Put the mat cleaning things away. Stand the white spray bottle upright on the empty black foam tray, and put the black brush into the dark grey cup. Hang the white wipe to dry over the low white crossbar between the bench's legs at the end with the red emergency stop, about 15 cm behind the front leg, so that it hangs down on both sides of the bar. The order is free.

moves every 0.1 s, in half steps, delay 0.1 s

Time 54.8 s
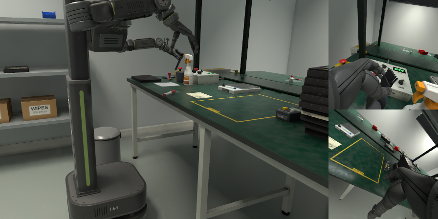C516 R515517522500600500599500515081t513490603i518589604m503590605r489590602l476588586e423487493 L532539761565562455443500418030t512481604i517438605m504439606r490444602l477442592e422516730

L513494505t501474492
Lt500482495i499505499m500512496
hold
Lt500481495r500502499
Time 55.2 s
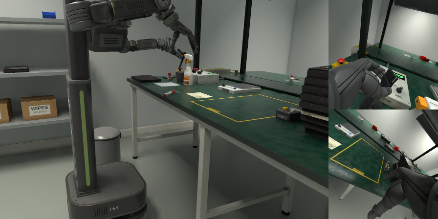C516 R515517522500600500599500515081t513490603i518589604m503590605r489590602l476588586e423487493 L536537762570556456447499415030t512482604i518438605m504439606r490444602l477442592e426517728

Lt500479494i500507499
Lt501476493i500509498m501513495
hold
L496498499
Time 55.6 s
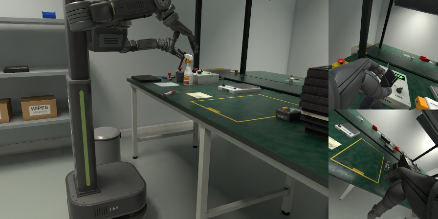C516 R515517522500600500599500515081t513490603i518589604m503590605r489590602l476588586e423487493 L536537762570556456447500415030t512482604i517438605m503439606r489444602l477442592e426517728

hold
hold
hold
L501516498
L501538498
